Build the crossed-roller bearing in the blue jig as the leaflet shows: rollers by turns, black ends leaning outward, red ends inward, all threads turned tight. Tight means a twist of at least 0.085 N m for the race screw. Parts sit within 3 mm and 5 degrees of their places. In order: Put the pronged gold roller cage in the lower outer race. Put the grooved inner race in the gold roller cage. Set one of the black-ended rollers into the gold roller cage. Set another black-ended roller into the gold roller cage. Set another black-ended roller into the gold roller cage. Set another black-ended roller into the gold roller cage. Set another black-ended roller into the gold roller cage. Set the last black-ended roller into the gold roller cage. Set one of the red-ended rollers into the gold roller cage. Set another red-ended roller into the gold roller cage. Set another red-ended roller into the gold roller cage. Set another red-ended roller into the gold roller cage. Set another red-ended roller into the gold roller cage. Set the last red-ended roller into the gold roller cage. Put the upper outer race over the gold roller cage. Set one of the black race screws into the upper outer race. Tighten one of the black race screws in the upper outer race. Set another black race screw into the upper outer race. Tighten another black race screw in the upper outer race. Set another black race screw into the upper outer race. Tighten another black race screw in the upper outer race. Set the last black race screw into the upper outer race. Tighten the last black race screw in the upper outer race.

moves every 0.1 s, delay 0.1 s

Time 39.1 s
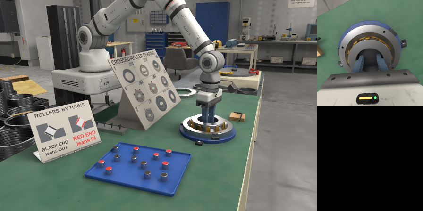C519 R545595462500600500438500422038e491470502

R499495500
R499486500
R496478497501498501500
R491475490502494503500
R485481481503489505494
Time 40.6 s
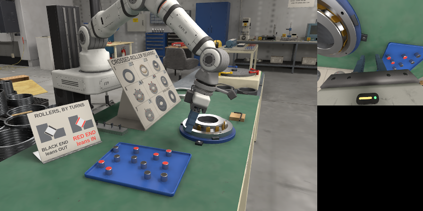C519 R522586432468595503492500400032e485481488

R476501467499483509500
R477501467498483510500
R477502467497483510500
R477501467497482509500
R477501467497482509500
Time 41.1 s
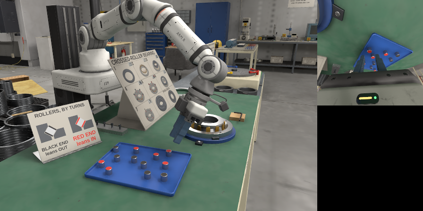C519 R510588415453588489524500403032e484489482

R478501466496483509500
R478501466495483509500
R478501466495482508500
R479501466495482508500
R481501469495484507500
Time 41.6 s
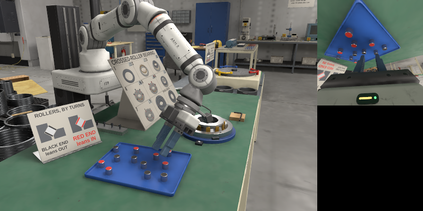C519 R498588397447578467554500416032e480492478

R485501475495487506500
R490499484496491503500
R496499493498496501500
hold
hold
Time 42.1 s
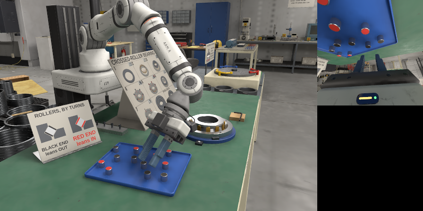C519 R491588385449571451569500428032e477492476

hold
hold
R499507501
R498515502499500500500
R498519501
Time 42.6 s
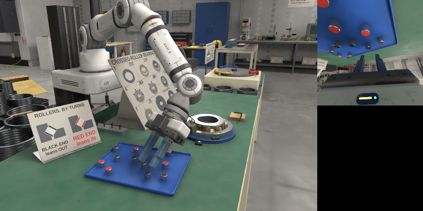C519 R491591386449571451569500428032e477492476

R499517501
R499513501
R500507500
R500503500
hold
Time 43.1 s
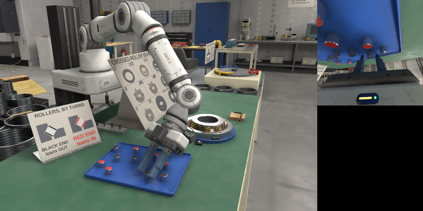C519 R491597386449570450569499428032e478497475

R500500500500500499481
hold
hold
hold
hold
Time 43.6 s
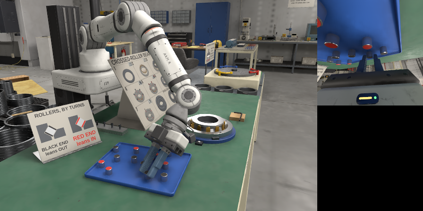C519 R491598386450571450569499428018e478497475

hold
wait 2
R499491500
R500481501
R504470504501497499500
R510466508502494498500
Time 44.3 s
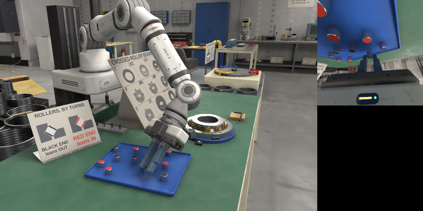C519 R491593386450571450570499428017e477494475

R518474514504490496500
R525488519506486495500
R528497522507484495500
R528500522508484495500
R528500522508484495500
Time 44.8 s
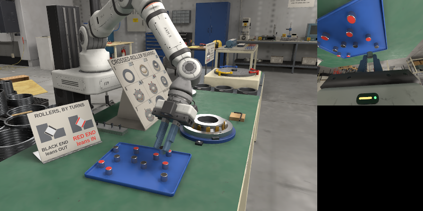C519 R502584395467579448584499446017e477478482

R528500522508484496500
R528501523508483496500
R528501523509483497500
R527500523509484497500
R527500523509484497500
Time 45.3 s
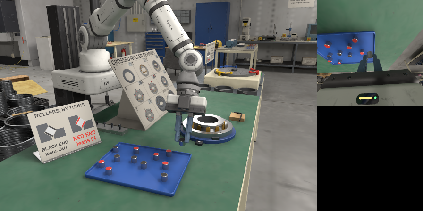C519 R517584407487588454596500473017e478471487

R527500524509484498500
R527499524509483499500
R527500524509483499500
R527500524509483500500
R526500524509484501500
